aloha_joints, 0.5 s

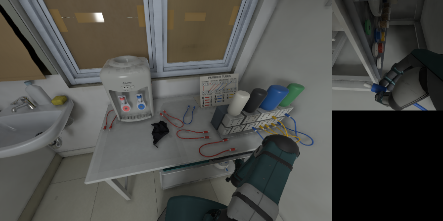R joints 35 69 120 -75 -50, 471 -310 529, 21 -71 -67, 97 6 23, 8, tips 15 32 124, 21 57 126, 4 55 126. Torso joints 437. Base. Camera 22 190 1397, 73 15 -66, 20 -98 0
[0.615, 1.198, 2.094, -1.314, -0.868, 0.09, 0.015, 0.032, 0.124, 0.021, 0.057, 0.126, 0.004, 0.055, 0.126, 0.437, 0.000, 0.000, 0.000]

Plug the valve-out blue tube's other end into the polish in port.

[0.675, 0.811, 2.347, -1.067, -0.706, 0.00, 0.017, 0.049, 0.119, 0.020, 0.045, 0.122, 0.005, 0.048, 0.122, 0.437, 0.000, 0.000, 0.000]
